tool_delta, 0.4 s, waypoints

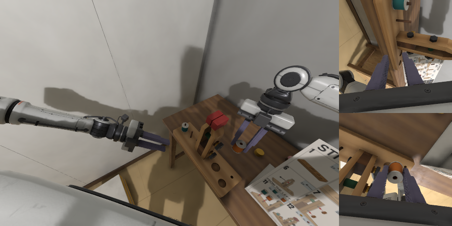R 267 404 210, -17 96 -21, 75 -1 -66, 34. L -21 460 238, 90 44 -4, 44 -86 25, 33. Base. Head 15 47. Camera 561, 0 73 68, 100 0 0

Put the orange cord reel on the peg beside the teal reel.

R525359507501502500490 L500500500 B500500500 E500500
